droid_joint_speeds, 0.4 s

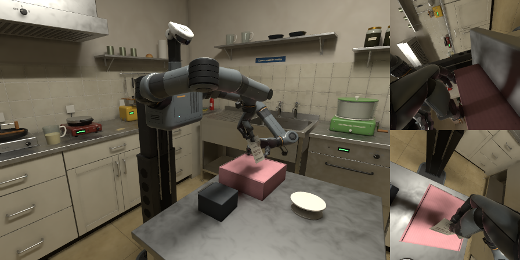R joints 99 31 -88 94 -75 67 103, 414 102 218, 53 -10 -84, -75 40 -53, 0, tips 16 39 124, 24 49 124, 6 54 123, -13 48 121. L joints 52 66 -95 67 -26 105 -34, 398 237 95, -14 -92 -38, 99 -9 -13, 59, tips 15 -9 123, 27 -85 124, 6 -85 124, -16 -85 121. Torso joints 770. Base. Camera 727 -779 512, -56 78 -26, 81 58 -1

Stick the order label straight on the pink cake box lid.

[-0.02, -0.13, 0.00, -0.16, 0.00, -0.01, -0.12, 1.00, 0.000, 0.000, 0.000, 0.000, 0.000, 0.000, 0.000, 0.000, 0.000, 0.000, 0.000, 0.000, -0.01, -0.05, 0.00, -0.07, 0.00, 0.04, -0.05, 0.37, 0.003, 0.002, 0.002, 0.000, 0.000, 0.000, 0.000, 0.000, 0.000, 0.000, 0.000, 0.000, -0.001, 0.000, 0.000, 0.000]
